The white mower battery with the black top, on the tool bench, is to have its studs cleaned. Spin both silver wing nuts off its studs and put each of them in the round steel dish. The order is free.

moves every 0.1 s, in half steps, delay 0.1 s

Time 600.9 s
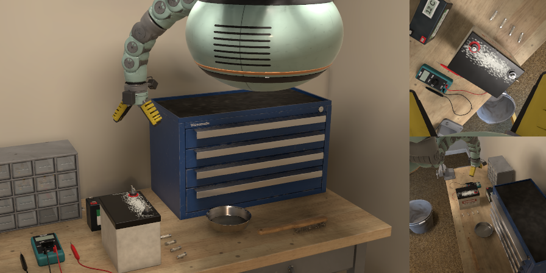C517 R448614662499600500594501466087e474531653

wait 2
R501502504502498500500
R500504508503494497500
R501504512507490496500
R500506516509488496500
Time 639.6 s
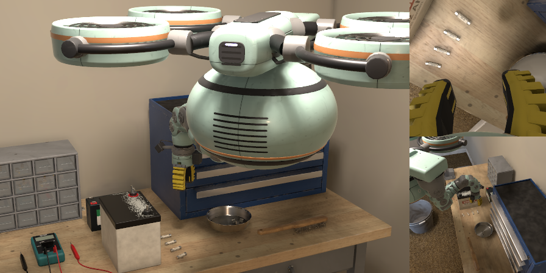C517 R479662665501600501538499593048e500616630

R384480480499554502500
R400484484500552502500e461490552
R412486485501550504500e462490550
R423488485499546504500e467474553
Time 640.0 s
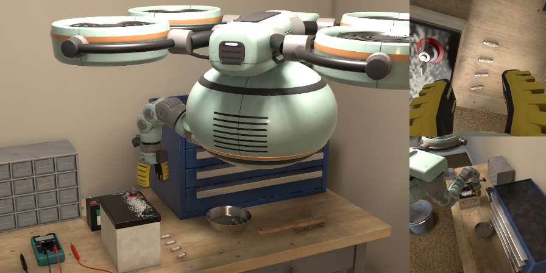C517 R457659661501600501570499571048e492612639

R437492486499540502500e471464552
R455494490499530502500e476470536
R471496490499520502500
R485498495499512502500
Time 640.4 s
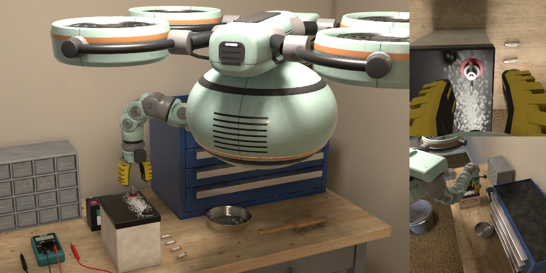C517 R445657659500600501586499551048e485605649

R493500497
hold
R500500500500500500500
R500500502500500500487
R500506502
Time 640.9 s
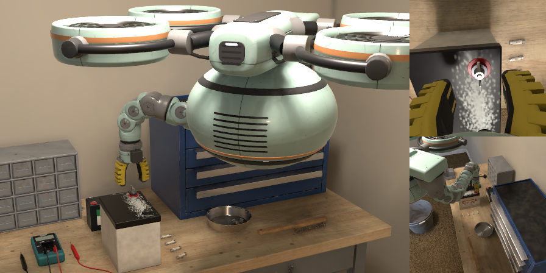C517 R443657658500600500588500548048e484604650

R500516500e501502506
R502526500e503500512
R500532502e501504512
R502528501500502500500e502506508
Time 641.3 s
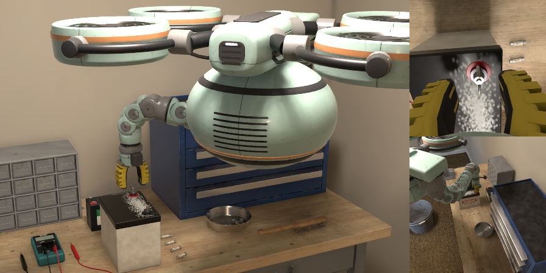C517 R444661658500600500588500548039e484605651

R500520500500502500463e500508502
R500510500500500500500e500504500
hold
hold
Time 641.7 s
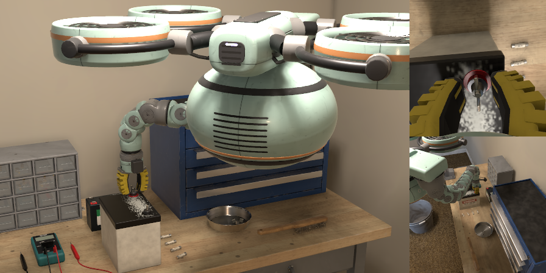C517 R444665658501600500588500548025e483606652

hold
R500500500
hold
R500502500500472500500
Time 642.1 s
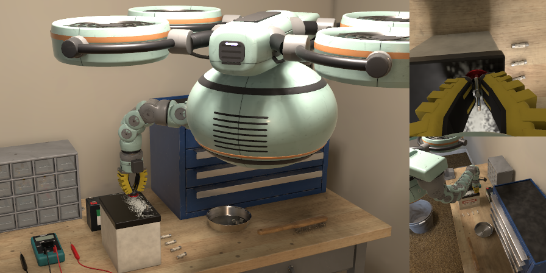C517 R444665658500600500588500548007e484606652

R498502499500430502500
R498502500500400502500
R498500500498392500500
R498500500498390500500
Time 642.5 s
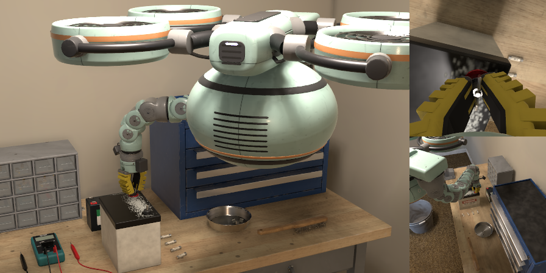C517 R444665658500600501560499580006e483601655

R498500500498390500500
R498500500500392500500
R498500500500392500500
R498500500500392502500
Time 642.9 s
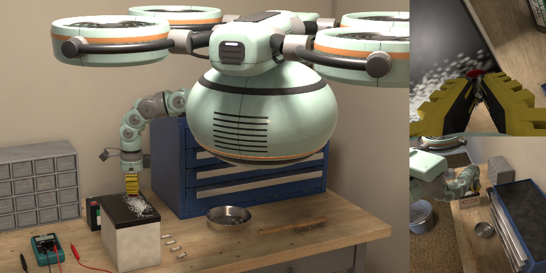C517 R444665658500600500484500599005e481596657

R498500500500390502500
R498500500500390500500
R498500500500392500500
R498502500499392502500
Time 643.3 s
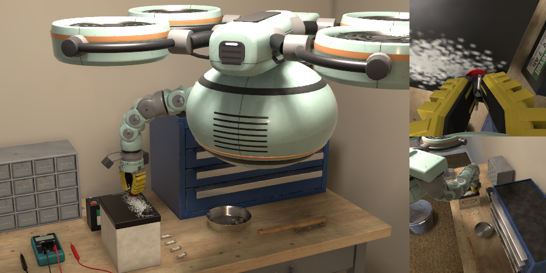C517 R444665658500600500418500558005e481595657

R498502500499390502500
R498500500500390500500
R498500500500392500500
R498502500500392502500
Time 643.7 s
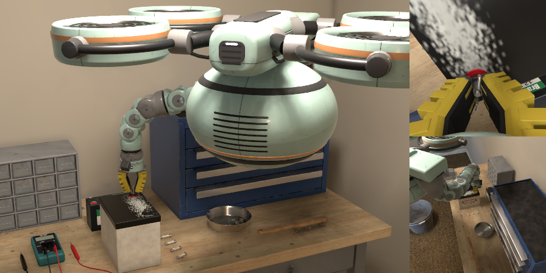C517 R444665658500600500402500481005e481595657

R498502500500392502540
R498500500500410500540
R498500500500440500540
R498502500498470500540
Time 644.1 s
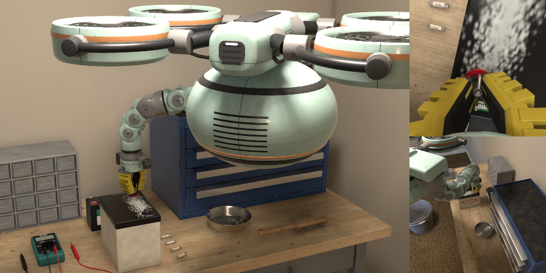C517 R444665658501600500440500420005e481595657

R498502500499488502540
R500500498500498500533
hold
hold
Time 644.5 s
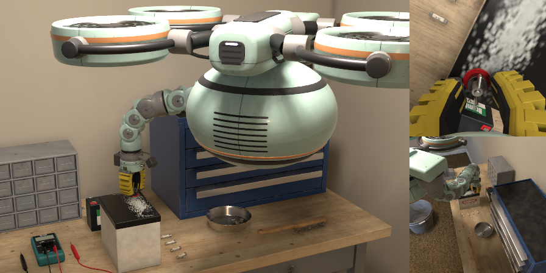C517 R444665659500600500452500412032e481595657

hold
hold
R500502500500548500500
R500502500500596502500
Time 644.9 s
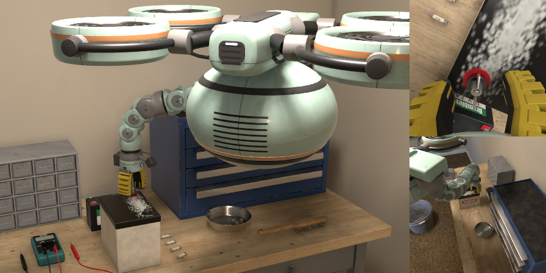C517 R444665658500600500452500412048e481595656

R500500502502616500500
R500500502502618500500e496496501
R500500498500618500500
R500500500500618500500
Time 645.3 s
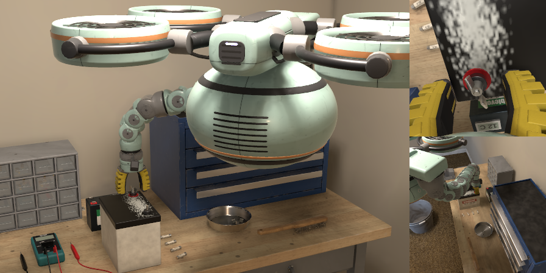C517 R444665659500600500404500471048e481595656

R500500500500618500500
R500500500500618500500e499500502
R500500500500618500500
R500500500500618498500
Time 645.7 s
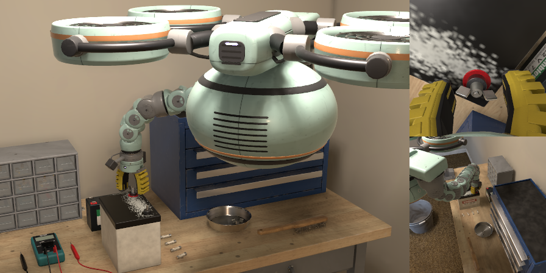C517 R444665659500600500416500554048e481595657

R501500498500618498500e500500498
R500502498500618500500
R500500500500620500500e499496502
R500500502500620500500
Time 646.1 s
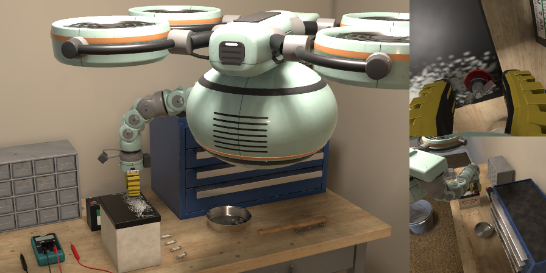C517 R444665658500600500487500599048e481595656

R500500500502618500500
R500500500500618498500
R500500500500618498500e496496499
R500500502500618500500
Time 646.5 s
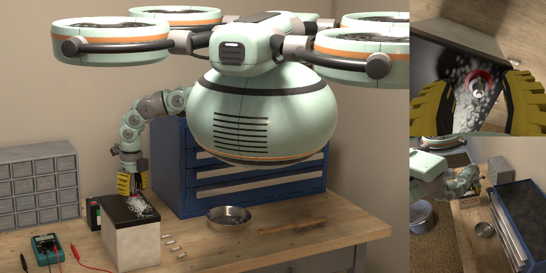C517 R444665658500600500568500573048e481595656

R500500500502618500500
R500500500500618500500
R498500499500618500500e490486502
R500500500500618500500
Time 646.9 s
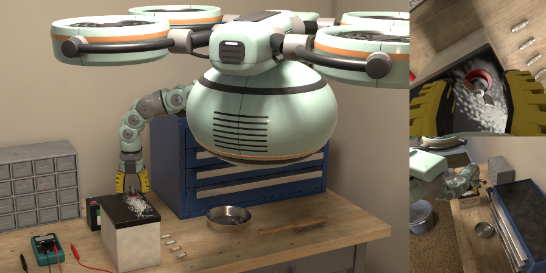C517 R444665658500600500600500495048e480594656

R500500498502618500500
R500498500502618500500
R500500500500618500500
R500500500500612500473
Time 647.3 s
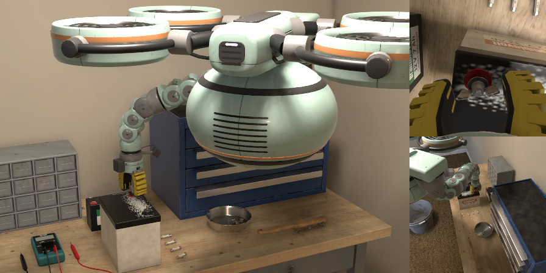C517 R444665658500600500561500420048e477590655

R502500500500584498500
R500498500500548500460
R502500500500522500460
R500500500500506500460
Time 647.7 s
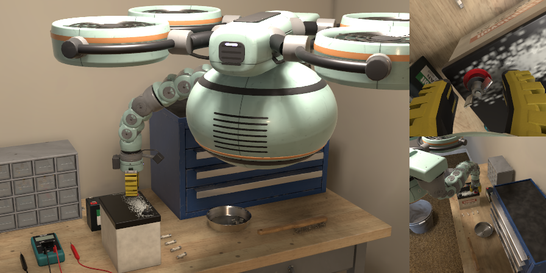C517 R444665658500600500503500400046e475587654

R500500500500500500461
hold
hold
hold
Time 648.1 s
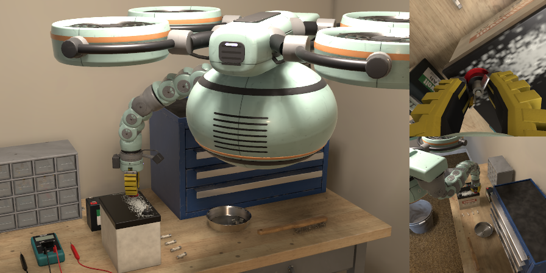C517 R444665659499600500500500400015e475586654

hold
R500500500500492500500
R500502500500452500500
R498502500500408500500
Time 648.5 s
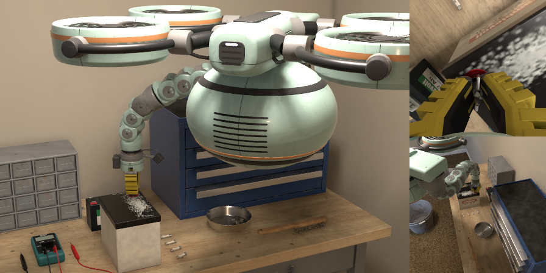C517 R444665658500600500502500400006e475586654

R498502500500386500500
R498502500500380502500
R498502500499380502500
R498502500499380502500
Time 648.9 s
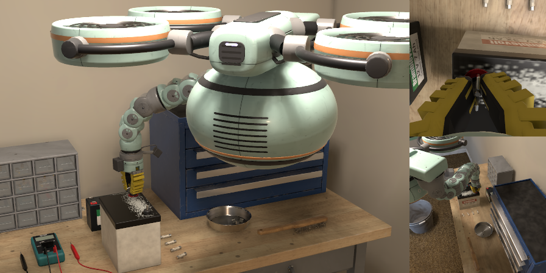C517 R444665658501600500570500428005e478590656

R498502500500380502500
R498502500500380502500
R498502500500382500500
R498502500500382500500
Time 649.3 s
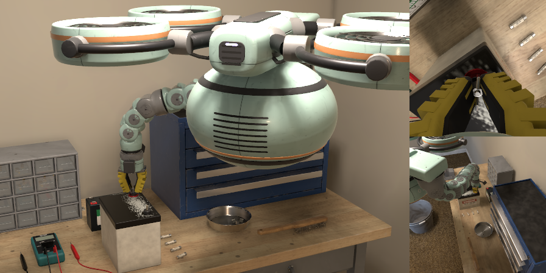C517 R444665658500600500600500508005e480594657

R498502500498380500500
R498502500498380500500
R498502500500380502500
R498502499500380502500
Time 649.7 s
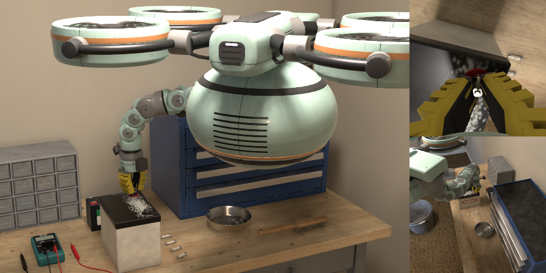C517 R444665658501600500559500581005e481595657

R498502499499380502500
R498502499498380500500
R498502499500380500500
R498502499500380502500
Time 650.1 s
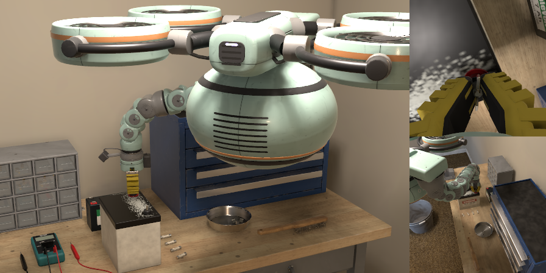C517 R444665659500600500476500597005e481595657

R498502499499380502500
R498502499498380500500
R498502499500380502500
R498502499500380502500
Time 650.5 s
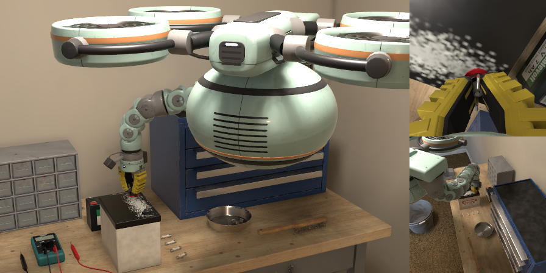C517 R444665659501600500410501544005e481595657

R498502499500380500500
R498502499498380500500
R498502499499380502500
R498502500499386502540
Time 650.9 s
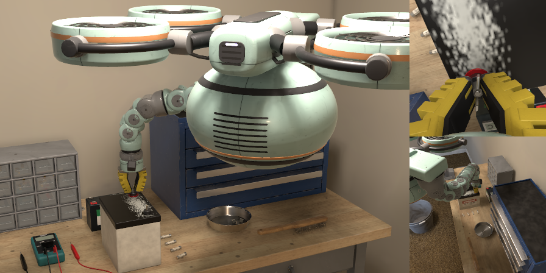C517 R444665659501600500409501459005e481595656

R498502500500416502540
R498502500500450500540
R500502500500476500540
R500500498
